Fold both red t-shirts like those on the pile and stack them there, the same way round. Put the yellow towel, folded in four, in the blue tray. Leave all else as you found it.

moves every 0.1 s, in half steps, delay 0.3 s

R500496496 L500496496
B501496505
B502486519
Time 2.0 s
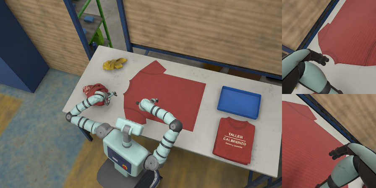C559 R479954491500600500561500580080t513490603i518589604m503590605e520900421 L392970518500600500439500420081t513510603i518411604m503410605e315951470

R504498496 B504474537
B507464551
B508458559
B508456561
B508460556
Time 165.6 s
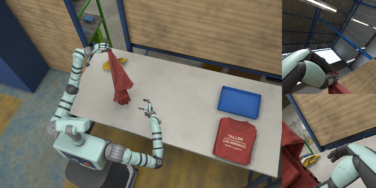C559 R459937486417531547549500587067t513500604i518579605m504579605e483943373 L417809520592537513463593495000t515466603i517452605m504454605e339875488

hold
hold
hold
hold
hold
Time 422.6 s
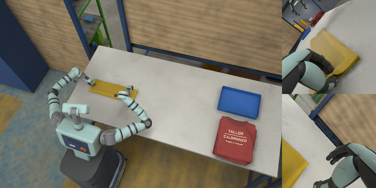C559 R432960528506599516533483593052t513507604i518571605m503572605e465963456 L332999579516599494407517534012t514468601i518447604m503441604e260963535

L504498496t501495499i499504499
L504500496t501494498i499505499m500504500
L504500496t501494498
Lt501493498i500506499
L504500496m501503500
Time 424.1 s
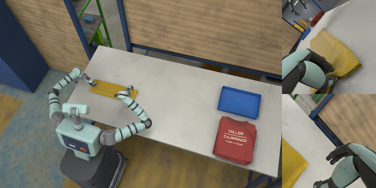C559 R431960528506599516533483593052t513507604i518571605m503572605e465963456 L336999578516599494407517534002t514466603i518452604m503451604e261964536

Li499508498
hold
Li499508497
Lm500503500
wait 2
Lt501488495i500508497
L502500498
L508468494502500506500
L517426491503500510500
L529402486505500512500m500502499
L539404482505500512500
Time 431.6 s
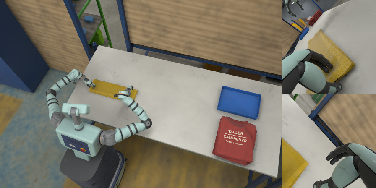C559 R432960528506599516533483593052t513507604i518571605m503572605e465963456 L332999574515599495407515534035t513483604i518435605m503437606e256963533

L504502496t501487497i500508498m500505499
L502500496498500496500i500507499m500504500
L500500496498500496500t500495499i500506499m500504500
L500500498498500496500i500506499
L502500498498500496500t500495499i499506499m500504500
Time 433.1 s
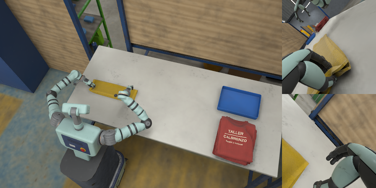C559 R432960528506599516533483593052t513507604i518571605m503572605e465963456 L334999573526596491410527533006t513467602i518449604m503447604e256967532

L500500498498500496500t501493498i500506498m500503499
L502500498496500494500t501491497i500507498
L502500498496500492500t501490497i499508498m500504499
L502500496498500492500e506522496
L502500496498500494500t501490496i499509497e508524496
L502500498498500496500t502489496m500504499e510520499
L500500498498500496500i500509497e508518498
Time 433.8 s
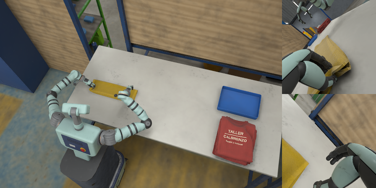C559 R432960528506599516533483593052t513507604i518571605m503572605e465963456 L334999573530595489411532533005t513467603i518449605m503448604e256968532

Le508516498
L500500498
Lm501504498
hold
hold
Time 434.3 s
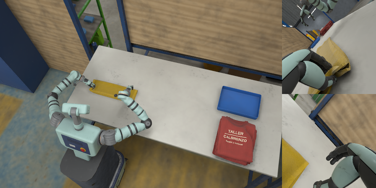C559 R432960528506599516533483593052t513507604i518571605m503572605e465963456 L335999573534593488412536532004t512466603i517450605m503449605e256973531

hold
Lm500504499
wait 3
Li500509497
hold
hold
L500492498502500504500i499509497
L502480496503500510500
L506464496507500516500t502489496
L510446495509500521500m500504498
L521428489509500523500
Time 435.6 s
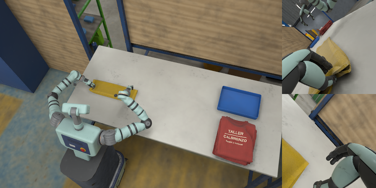C559 R432960528506599516533483593052t513507604i518571605m503572605e465963456 L335999573532594488412534532004t512466603i518450605m504449605e256973531

L531420486507500520500
L533430486505500516500m500504499
L527446488503500512500
L515470491
L502488496t503487495i499509497
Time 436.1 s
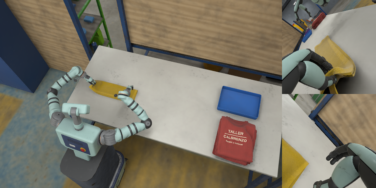C559 R432960528506599516533483593052t513507604i518571605m503572605e465963456 L340988571513599495407514534004t512467603i518451605m504450604e259960535

hold
hold
L500498498502500500500
Lt503487495m500504498
hold
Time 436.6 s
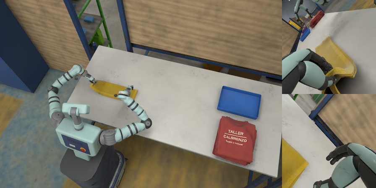C559 R432960528506599516533483593052t513507604i518571605m503572605e465963456 L342983570509599496407510534004t512467603i517451605m503450605e262955537

hold
L506486494500500502500
L517468491502500506500
L535450484503500510500
L555440479505500512500
L574440472505500512500
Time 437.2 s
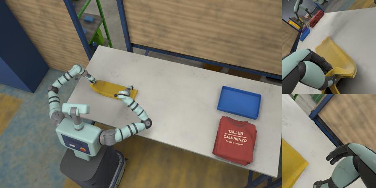C559 R431960528506599516533483593052t513507604i518571605m503572605e465963456 L344981570508600497406509534004t511467603i517451605m503451604e264953538

L586444467505500512500
L580458469505500510500
L564472474504500508500
L537484484i500508497
R496496498 L512492493502500500500
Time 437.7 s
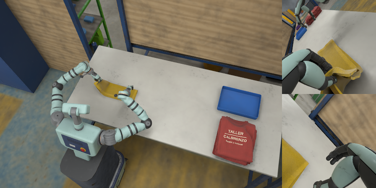C559 R432960528506599516533483593052t513507604i518571605m503572605e465963456 L360968564497600501406497534004t511467603i517452605m503451604e279944541

hold
hold
hold
hold
hold
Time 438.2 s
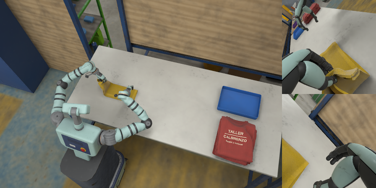C559 R432960528506599516533483593052t513507604i518571605m503572605e465963456 L369964561493600503406493534004t512468603i517452604m503451604e288940541

B500496500
B500485500
B500469500
B501456500
B501450500
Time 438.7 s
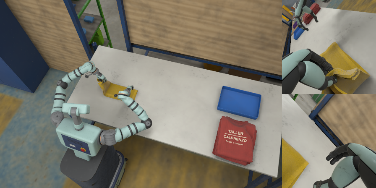C559 R432960528506599516533483593052t513507604i518571605m503572605e468963455 L369964561494600502406493534004t512468603i517452604m503451604e291940540

B500450500
B500457500
B501470500
B500486500
hold
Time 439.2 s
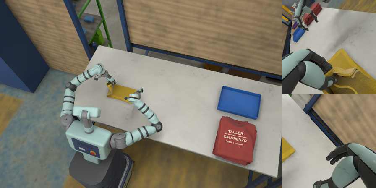C559 R458961519505599516534483593052t513507604i518571605m503572605e492963447 L395964552493600503406492534004t512468603i517452604m503451604e314940532

hold
hold
hold
hold
hold
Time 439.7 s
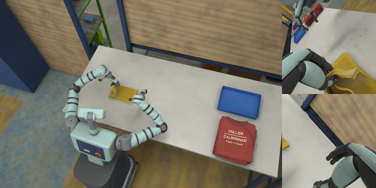C559 R460960518506599516533483593052t513507604i518571605m503572605e495962446 L398964551494600502406493534004t512468603i517452604m503451604e317940530

hold
hold
hold
L502498496
L523508489502500506500
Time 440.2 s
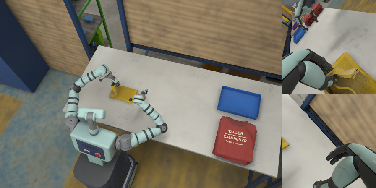C559 R462960517506599516533483593052t513507604i518571605m503572605e495963446 L399964550493600503406493534004t512468603i517452604m503451604e318940530

L545522483505500512500
L563540478507500516500
L574556474507498518500
L570570474509498521500
L560576475509500521500
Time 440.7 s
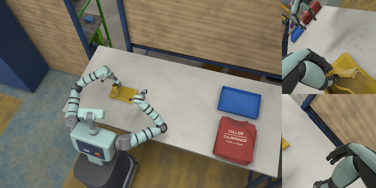C559 R461960517506599516533483593052t513507604i518571605m503572605e495963446 L405968548487599505407486534004t512468603i517452604m503451604e328940530

L543564480509500517500
L525546487507500510500
L508524492504500504500
hold
hold
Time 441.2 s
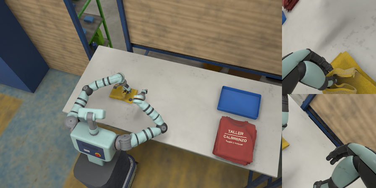C559 R462960517506599516533483593052t513507604i518571605m503572605e495963446 L421987543469594511411467532004t512468604i517452604m503451604e346945525

hold
L492482502500506498500
L484468505498512498500
L475454509496520496500
L469446510496524494500
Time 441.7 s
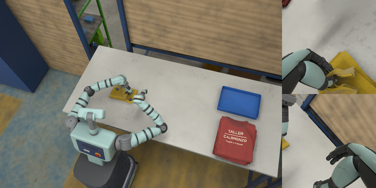C559 R461960517506599516533483593052t513507604i518571605m503572605e495963446 L422989542468594512411466532004t512468604i517452604m503451604e347946525

L467446512496524494500
L467450510496526494500
L467456510498526496500
L467462512498526498500
L465464512498526498500
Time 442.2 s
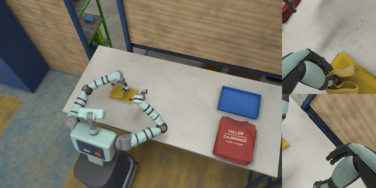C559 R461960517506599516533483593052t513507604i518571605m503572605e495963446 L416977545475596515417471548004t512468604i517452604m503451604e343942526

L465466512500526500500
L465470512500524500500
L465472512500524500500
L463474512500526502500
L463478512500526502500
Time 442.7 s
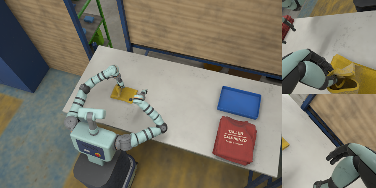C559 R461960517506599516533483593052t513507604i518571605m503572605e495963446 L408967549482597519432474568004t513468604i517452604m503451604e339938527

L471486508500520500500
L480490505500514500500
L488494501
hold
hold
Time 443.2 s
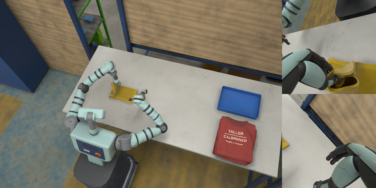C559 R461960517506599516533483593052t513507604i518571605m503572605e495963446 L399962553487597522449475582004t513468604i517452604m503452604e337935527

hold
hold
hold
hold
hold
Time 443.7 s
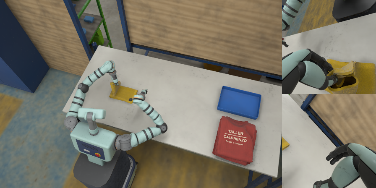C559 R461960517506599516533483593052t513507604i518571605m503572605e495963446 L398961554487597522451474584004t513468604i517452604m503452604e337934527

L511504491502494500500
L525514483504486502500
L539524478504478502500
L547532477504474502500
L550536475504472502500
L548540475506472504500
L543544478508472506500
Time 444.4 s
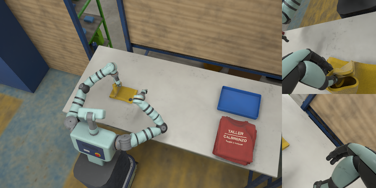C559 R461960517506599516533483593052t513507604i518571605m503572605e495963446 L405966550482596522442471576004t513468604i517452604m503452604e341937526

L539546480508474506500
L537552480508474508500e535514486
L537558480508474508500
L539564480509476511500
L539568480509478513500
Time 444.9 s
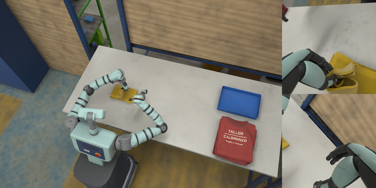C559 R461960517506599516533483593052t513507604i518571605m503572605e495963446 L417977545472593522427464559003t512468604i517452604m503452604e348941524

L531558484507482510500
L519542487506488508500
L506522492
hold
hold
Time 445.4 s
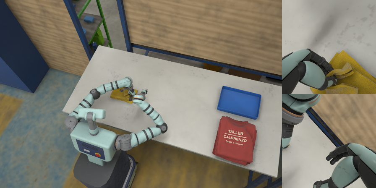C559 R462960517506599516533483593052t513507604i518571605m503572605e495963446 L428996540456587521421451538003t512468604i517452604m503452603e362948516

hold
L496496498500500496500
L498496498498498494500
L498496498496498494500t502490496i500505498m500501500
L496496498496498492500t502499499i500499500m500498501
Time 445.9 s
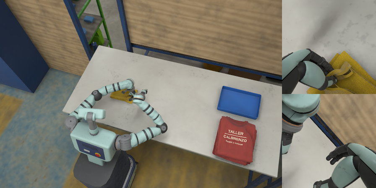C559 R461960517506599516533483593052t513507604i518571605m503572605e495963446 L428998540455587521421450537003t511468604i517452604m503452603e362948517

L496496498496498492500t501506501i500495501m500495502
L498498498496498494500t501506501
L498498498498498494500t501510501i501493501m500493501
L498496498498498492500t501505500i501497500m500498500
L496496498496498492500t500506500i500495500m500495500
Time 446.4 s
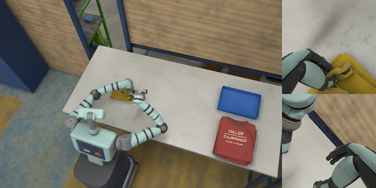C559 R461960517506599516533483593052t513507604i518571605m503572605e495963446 L429998540460590518418456536007t512469604i517450605m503450604e359949518

L496496498496498492500t500501500i500499500m500499500
L498498498496498492500t500505500i500495500m500495500
L498498498496498494500t500502500i500498500m500498500
L496498498496498494500t500506500i500494500m500494500
L496496498498498492500
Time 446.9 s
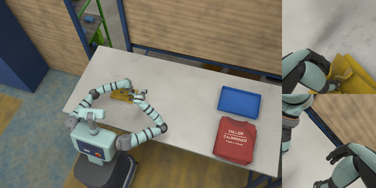C559 R461960517506599516533483593052t513507604i518571605m503572605e495963446 L429998539466593515414463536022t513478604i518443605m503443605e356950520

L498496498
hold
hold
hold
R498496496 L496496498496500494500
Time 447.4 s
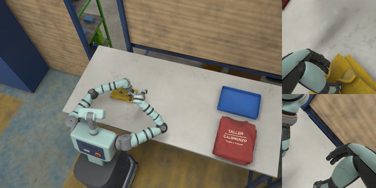C559 R461960517506599516533483593052t513507604i518571605m503572605e495963446 L430999539471595512412469535034t513484604i518437605m503437605e353952522

R498496494 L496496498495498488500
R503496490 L500496500493498482500
R509496486 L506494498491498477500
R515496483 L510496497491496477500
R519496479 L514496499491496477500
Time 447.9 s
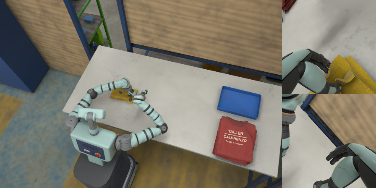C559 R462960516506599516533483593052t513507604i518571605m503572605e496963444 L430999539479597508409478535034t513484604i518437605m503437605e350954523

R526496473 L526498500491496475500
R536496470e508516464 L538500498491494475500
R554496465e509526456 L558494499493490478500
R568496462e509528448 L568486500495486484500
R562498470e504524460 L542456500500484498500
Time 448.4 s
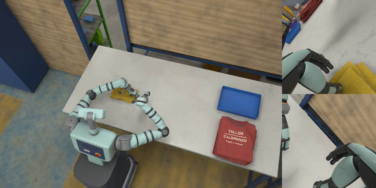C559 R468960511506599516533483593052t513507604i518571605m503572605e498963438 L437999539499600500406499533035t513484604i518437605m503437605e347959524

R543496480e499518478 L504424500504484508500
R521496491e498512492 L476416499503486510500
R504496496 L468426500504492508500
L478456501502496506500
hold
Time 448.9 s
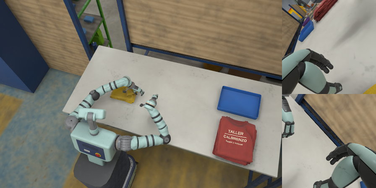C559 R484960504505599516533483593052t513507604i518571605m503572605e500969426 L447988539503600499402504520035t513484604i518437605m503437605e356954520

L498496498
hold
hold
hold
hold
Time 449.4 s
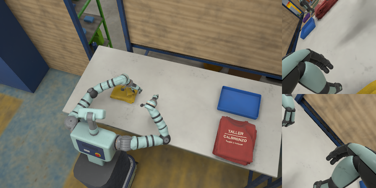C559 R484960504506599516533483593052t513507604i518571605m503572605e500969426 L444980540500600500401500517035t513484604i518437605m503437605e353948522

R496494500 L496496498
hold
hold
hold
L492496498500496498500t500502500i500498500m500498500
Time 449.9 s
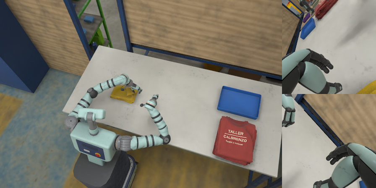C559 R484960504506599516533483593052t513507604i518571605m503572605e500969426 L443980540500600500401500517035t513484604i518437605m503437605e353948522

L488492499500492494500
R496496498 L484490501500488494500t500505500i500496500m500496500e471496512
L480490501500486492500t500502500i500498500m500498500
L478490501500484492500t500506500i500495500m500495500
L478492501500484492500t500502500i500498500m500498500
L478492503500484492500t500507500i500493500m500494500
